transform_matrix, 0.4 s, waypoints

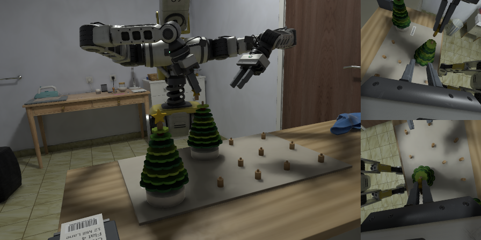R 429 12 260, -8 38 -92, 98 20 0, 9. L 427 161 265, 18 -68 -71, -97 -26 0, 31. Base. Camera 1312 -174 377, -96 13 -24, 15 99 -6
right matrix: -0.185 0.979 -0.082 0.429 0.902 0.202 0.382 0.012 0.391 -0.004 -0.920 0.260; gripper: 0.009
left matrix: 0.186 -0.966 0.180 0.427 -0.683 -0.258 -0.683 0.161 0.707 0.004 -0.708 0.265; gripper: 0.031
base: 0.000 0.000 0.000

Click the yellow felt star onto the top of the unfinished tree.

right matrix: -0.185 0.979 -0.082 0.425 0.902 0.202 0.382 0.034 0.391 -0.003 -0.920 0.251
left matrix: 0.185 -0.966 0.180 0.428 -0.683 -0.258 -0.684 0.162 0.707 0.004 -0.707 0.265
